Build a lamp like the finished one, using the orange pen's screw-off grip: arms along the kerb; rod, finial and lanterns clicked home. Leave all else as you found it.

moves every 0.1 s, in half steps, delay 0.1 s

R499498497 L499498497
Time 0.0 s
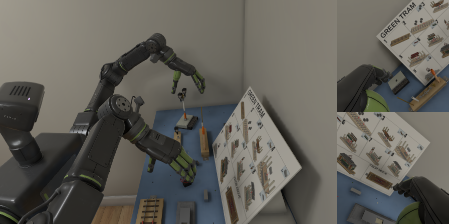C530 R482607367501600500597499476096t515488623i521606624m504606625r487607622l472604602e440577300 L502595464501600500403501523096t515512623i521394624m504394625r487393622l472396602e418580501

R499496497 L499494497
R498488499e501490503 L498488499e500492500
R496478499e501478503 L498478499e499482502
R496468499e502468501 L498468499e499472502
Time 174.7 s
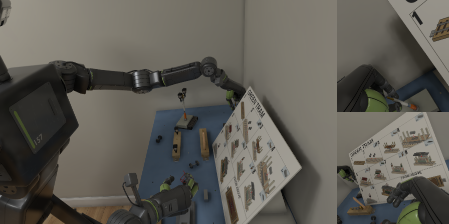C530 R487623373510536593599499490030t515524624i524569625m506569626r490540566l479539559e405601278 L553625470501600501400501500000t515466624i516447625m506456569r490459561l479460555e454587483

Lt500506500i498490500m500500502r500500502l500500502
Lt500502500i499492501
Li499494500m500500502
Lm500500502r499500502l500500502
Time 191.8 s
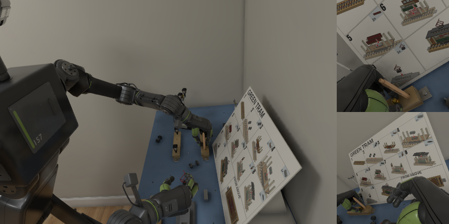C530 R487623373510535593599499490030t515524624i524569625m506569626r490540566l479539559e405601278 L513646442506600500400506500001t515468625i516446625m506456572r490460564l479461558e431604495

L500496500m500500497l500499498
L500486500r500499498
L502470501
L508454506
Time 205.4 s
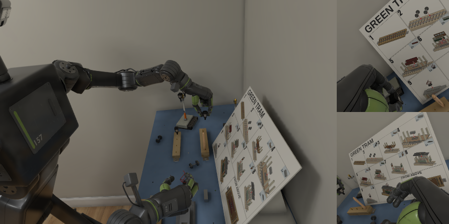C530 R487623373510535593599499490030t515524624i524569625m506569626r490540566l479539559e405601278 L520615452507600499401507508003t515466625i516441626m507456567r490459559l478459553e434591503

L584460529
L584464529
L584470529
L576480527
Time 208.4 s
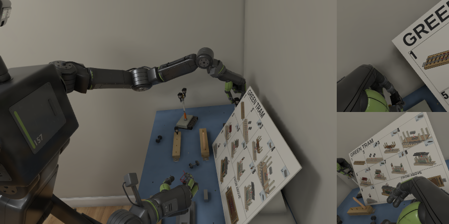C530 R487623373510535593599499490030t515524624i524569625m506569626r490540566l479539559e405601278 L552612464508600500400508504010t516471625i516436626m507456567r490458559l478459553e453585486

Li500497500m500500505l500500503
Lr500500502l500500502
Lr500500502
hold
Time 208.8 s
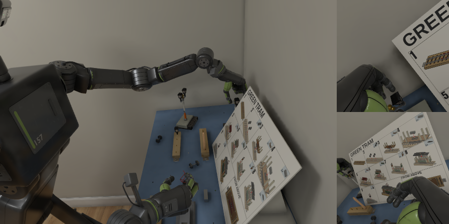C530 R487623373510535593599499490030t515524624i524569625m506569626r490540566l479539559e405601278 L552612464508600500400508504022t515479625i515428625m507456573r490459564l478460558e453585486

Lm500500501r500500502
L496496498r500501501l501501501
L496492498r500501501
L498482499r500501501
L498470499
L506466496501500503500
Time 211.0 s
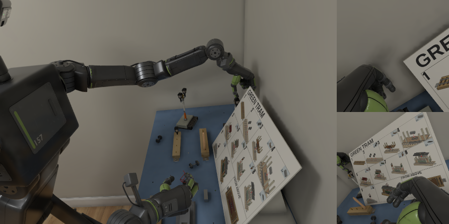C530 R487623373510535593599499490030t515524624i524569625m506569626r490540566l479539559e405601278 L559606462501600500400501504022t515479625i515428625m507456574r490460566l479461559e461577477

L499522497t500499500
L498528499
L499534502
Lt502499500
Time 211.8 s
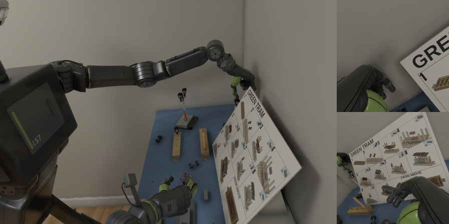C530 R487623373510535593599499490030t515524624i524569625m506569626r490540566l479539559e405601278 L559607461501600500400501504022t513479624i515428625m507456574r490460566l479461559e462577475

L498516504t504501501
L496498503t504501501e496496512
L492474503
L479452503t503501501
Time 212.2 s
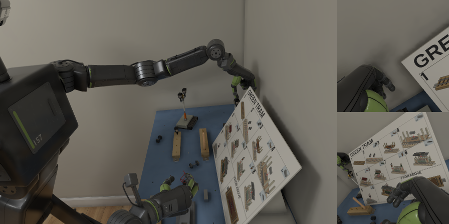C530 R488624373510535593599500490030t515524624i524569625m506569626r490540566l479539559e405601278 L559606462500600501400500504024t516480625i515426625m507456574r490460566l479461559e462576476

L445454506502500496500t499501500
L417474510504500497500
L403502514505502498500t498500499
L397520513505502498500
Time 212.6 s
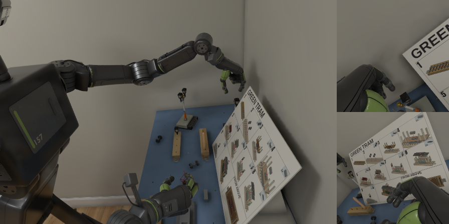C530 R487623373510535593599499490030t515524624i524569625m506569626r490540566l479539559e404601278 L546600464502600503400502504025t516481625i515426625m507456574r490460566l479461559e455578486

L395534513505502498500
L397540513505500498500
L400544513507500499500
L401548511508502497500e420488561
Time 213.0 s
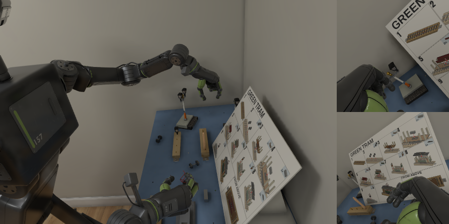C530 R487623373510536593599499490030t515524624i524569625m506569626r490540566l479539559e405601278 L524608467505600508400504505025t516481624i515426625m507456574r490460566l479461559e438584503

L403554512506502496500
L404558513505502498500
L410558511507500499500
L414562511507500499500
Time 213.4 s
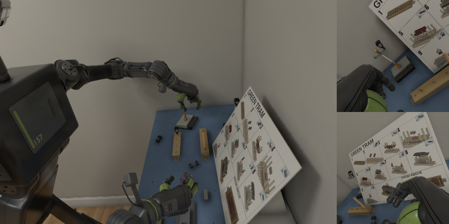C530 R487623373510536593599499490030t515524624i524569625m506569626r490540566l479539559e405601278 L503620470507599513400507507025t516481624i515426625m507456574r490460566l479461559e419579516

L422564508504502500500
L436558506503502499500
L458548504
L478534500
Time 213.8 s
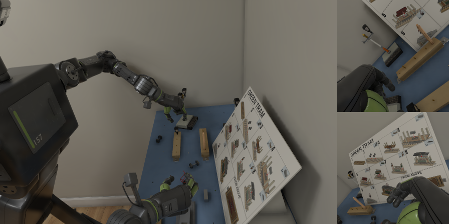C530 R487623373510536593599499490030t515524624i524569625m506569626r490540566l479539559e405601278 L487634472509598516401507508025t516481624i515426625m507456574r490460566l479461559e409569522

L491516500
L496504500
hold
hold
L498514499503500499500t500496500i500505500
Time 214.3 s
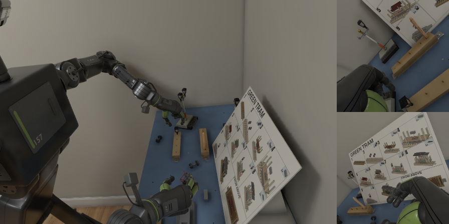C530 R487623373510536593599499490030t515524624i524569625m506569626r490540566l479539559e405601278 L486638472508598516401507508025t516481624i515426625m507456574r490460566l479461559e408569522

L499530497
L499534497t500496500i500505500
L498530499t500497500i500505500
L496518498t499497500i499505500
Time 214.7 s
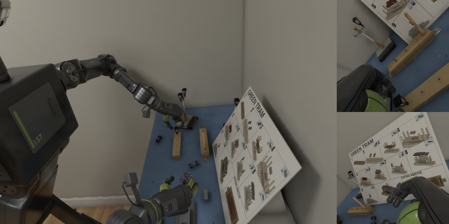C530 R487623373510536593599499490030t515524624i524569625m506569626r490540566l479539559e405601278 L486643472509598517401507508019t516477624i515430626m507456574r490460566l479461559e409574521

Lt500497500i500505500
Lt499496500i500506500
L498496499t500496500i501506500
Lt500496500i501506500
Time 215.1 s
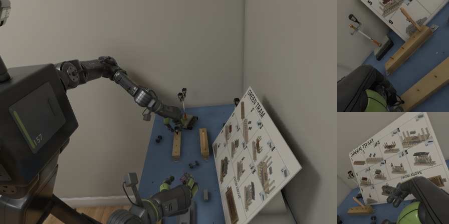C530 R487623373510536593599499490030t515524624i524569625m506569626r490540566l479539559e405601278 L486646472509598517401507508012t515474624i515436626m507456574r490460566l479461559e408576521

Lt500496500i501506500
Lt500496500i500506500
Lt500496500i501506500
L498496499t500497499i500505498m500500499r500500499
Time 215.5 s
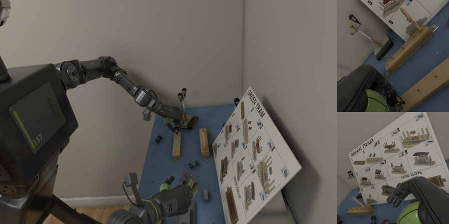C530 R487623373510536593599499490030t515524624i524569625m506569626r490540566l479539559e405601278 L486646472509598517401507508005t515470624i516442626m507456574r490460566l479461559e408576521

L498484499t500495498i501506497m500500497r500500497l500500498
L503468499l501500497
L518454500t501491498i501508498m500500497r500500497
L536446500m500500497r500500497l501499498
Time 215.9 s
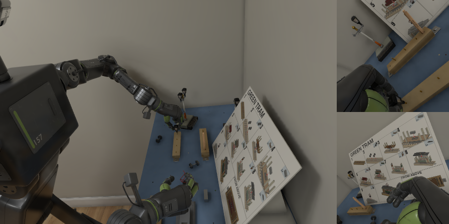C530 R487623373510536593599499490030t515524624i524569625m506569626r490540566l479539559e405601278 L486642472509598517401507508004t515470624i516444625m507456572r490460564l479461558e409574521

L559440503
L575438502500502500500t501493499m500500497r500499498l500499498
L586440503
L588446504
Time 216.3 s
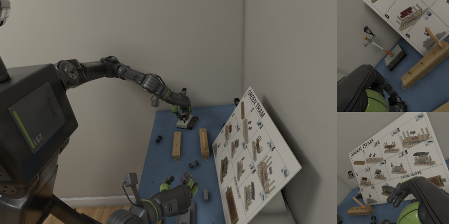C530 R487623373510536593599499490030t515524624i524569625m506569626r490540566l479539559e405601278 L499630473509598517401507508004t515469624i516444626m507456569r490460561l479460555e414577519

L588450504501502498500m500500498r500499498l500500499e563526464
L589450504
L589452504
L590456503500502500500
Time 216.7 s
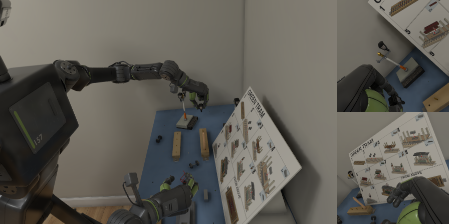C530 R487623373510536593599499490030t515524624i524569625m506569626r490540566l479539559e405601278 L519619474509598517401507509004t515469625i516444626m507456566r490458559l479460554e427584511

L592460504
L592462504
L585468504
L574476504
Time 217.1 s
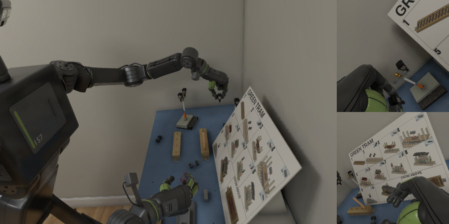C530 R488623373510536593599499490030t515524624i524569625m506569626r490540566l479539559e405601278 L540610475508598517401506510004t515469625i516444626m507456566r490458559l479460554e444584498

L553490502502500496500
L532500503
L513502504
hold
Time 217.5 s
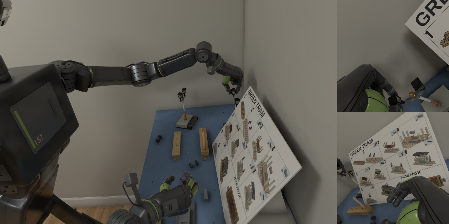C530 R488623373510535593599499490030t515524624i524569625m506569626r490540566l479539559e405601278 L553608476509598517401507511004t515469625i516444626m507456566r490458559l479460554e453581489

hold
hold
hold
L499502497500496500500
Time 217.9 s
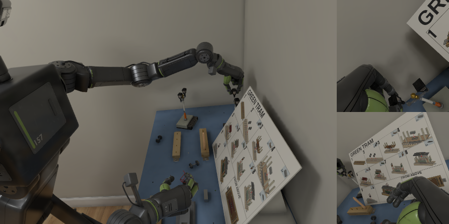C530 R487623373510536593599499490030t515524624i524569625m506569626r490540566l479539559e405601278 L553608476509598518401508511004t515469625i516444626m507456566r490458559l479460554e453581488

L499504497500494500500
L496506498500494500500
L496506500
L498506499
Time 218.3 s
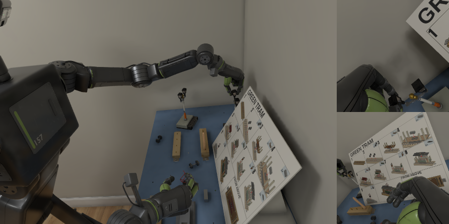C530 R487623373510536593599499490030t515524624i524569625m506569626r490540566l479539559e405601278 L554610476509598518401507507004t515469625i516444626m507456566r490458559l479460554e453581488

L498504499
L496506498
L496506498
hold
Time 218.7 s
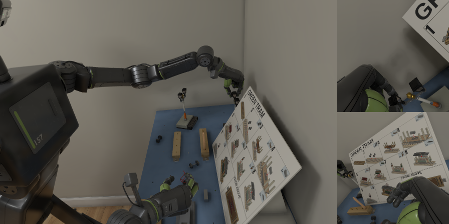C530 R487623373510536593599499490030t515524624i524569625m506569626r490540566l479539559e405601278 L554612476509598518401508507004t515469625i516444626m507456566r490458559l479460554e453582488

hold
hold
Lt501496499i501504499
Lt499500500i500501500
Lt500502500i500498500
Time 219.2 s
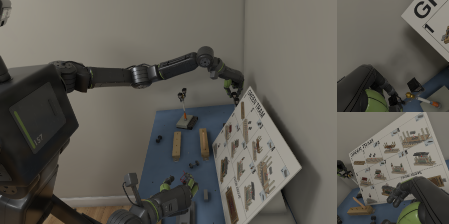C530 R487623373510535593599499490030t515524624i524569625m506569626r490540566l479539559e405601278 L554612476509598518401508507004t515469625i516444626m507456566r490458559l479460554e453583488

Lt500504500i499496500
Lt501510500i499486499m500500502r500500502l500500501
Lt500512500i499484499m500499503l500501503
Lt500506499i500488499m500499504l501502503
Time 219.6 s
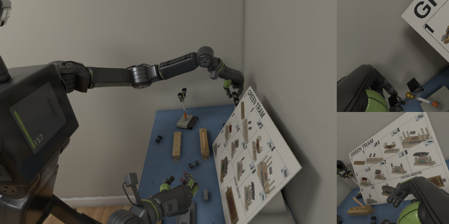C530 R487623373510536593599499490030t515524624i524569625m506569626r490540566l479539559e405601278 L554612476509598518401508507011t515474625i515439626m507456566r490458559l478460554e453583488

Lt500500499i500495500m499499504r500500502l501502503
Lt500498500m499501505l501501502
Lr500500502
Li500501500m500500502r500500502l500500501
